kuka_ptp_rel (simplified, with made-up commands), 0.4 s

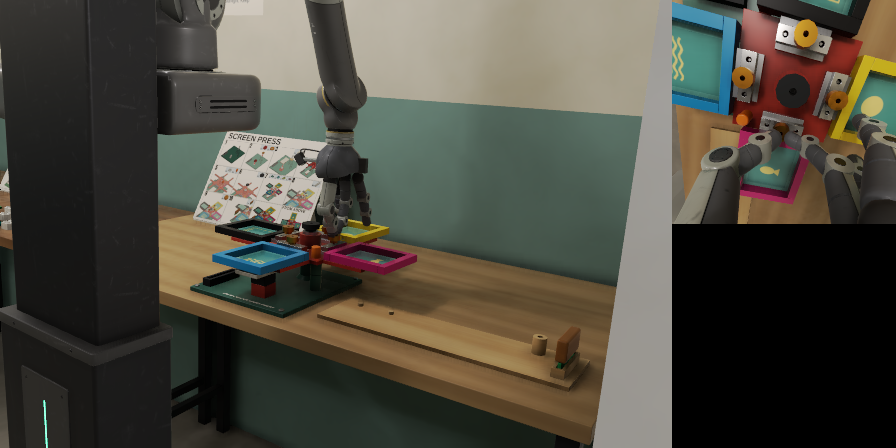R joints -12 50 -7 111 10 22 -24, 541 45 940, 0 -1 -100, 98 19 0, 2, tips 0 -15 175, 30 97 175, 0 11 177, -30 101 173. Torso joints 974. Base. Camera -595 -775 1267, 79 57 -22, 59 -80 5

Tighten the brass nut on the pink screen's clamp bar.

PTP_REL {A1 -7.34, A2 1.19, A3 -8.88, A4 0.23, A5 19.03, A6 2.97, A7 31.23}
GRIP(0.0)
SET_index({index_x 0.0, index_y -1.0, index_z 0.3})
SET_ring({ring_x 0.0, ring_y -3.6, ring_z 1.3})
